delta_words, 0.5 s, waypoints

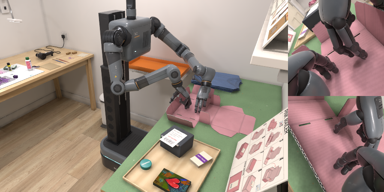R 223 700 1163, -27 96 3, 96 27 -12, 83, tips 17 -3 124, 28 96 125, 6 96 125, -13 40 66. L 354 723 1161, 1 100 -1, 38 0 93, 79, tips 17 1 124, 28 -95 125, 6 -94 124, -13 -41 65. Base. Camera 741, 0 49 87, 100 -1 0

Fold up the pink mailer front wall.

R right 8 down 17 near 8 tipaway 0 open 1t500500500i500500500m500500500r500500500 L down 11 away 3 tipaway 1 close 34t501472500i499515501m500515500r500500497 B500500500
